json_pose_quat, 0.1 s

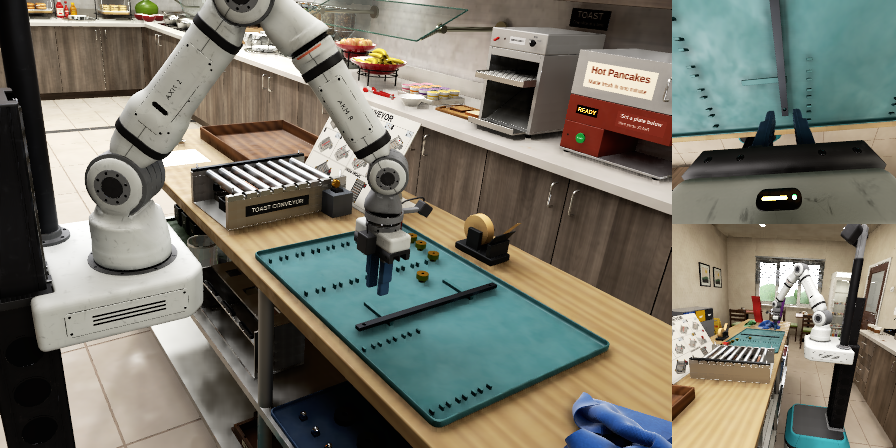R 441 -288 102, 0 0 -100, 2 -100 0, 25. Base. Camera -152 -1054 635, 50 77 -39, 85 -52 6
{"arm": {"position": [0.441, -0.288, 0.102], "rotation": [0.001, 1.000, 0.010, 0.001], "gripper": 0.025}, "base": [0.000, 0.000, 0.000]}

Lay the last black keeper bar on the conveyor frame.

{"arm": {"position": [0.447, -0.287, 0.101], "rotation": [0.001, 1.000, 0.009, 0.001]}}
